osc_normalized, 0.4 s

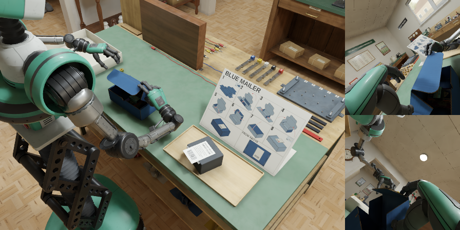R 417 -97 973, 22 93 -28, -6 30 95, 63, tips 15 8 124, 24 86 126, 6 87 125, -10 41 66, -21 39 60. L 425 137 1022, 31 -45 -84, -49 68 -54, 63, tips 15 -8 124, 24 -86 125, 6 -86 126, -10 -40 66, -21 -39 59. Base. Camera -266 -876 1847, 53 47 -71, 66 -75 0

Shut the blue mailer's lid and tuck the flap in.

[0.002, -0.001, 0.000, 0.000, 0.000, 0.000, -0.33, 0.002, -0.009, -0.001, 0.000, 0.000, 0.000, 0.006, -0.006, 0.000, 0.000, 0.000, 0.000, 0.000, 0.000, 0.000, 0.000, -0.022, 0.036, 0.192, 0.177, 0.204, -0.33, 0.000, 0.000, 0.000, 0.000, 0.000, 0.000, 0.000, 0.000, 0.000, 0.000, 0.000, 0.000, 0.000, 0.000, 0.000, 0.000, 0.000, 0.000]
